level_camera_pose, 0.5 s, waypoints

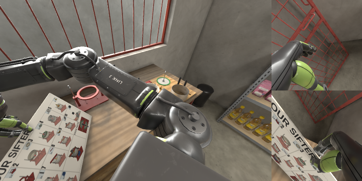R -435 389 191, 42 88 21, -78 47 -40, 0, tips 17 41 124, 23 54 126, 7 50 125, -10 43 56, -22 42 50. L -480 228 -188, -1 100 1, 93 1 -37, 96, tips 15 12 123, 21 -106 124, 4 -106 125, -13 -107 122, -28 -104 102. Base. Head -58 42. Camera 643, 0 67 74, 100 0 0
R391597298542588521422547460000t500500500i500500500m500500500r500500500l500500500 L380557203499600501593501463096t500500500i500500500m500500500r500500500l500500500 B500500500 E500500

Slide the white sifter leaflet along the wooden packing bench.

R391597298538588528430547447000t498533483i496480491m497488493l501500501 E501500
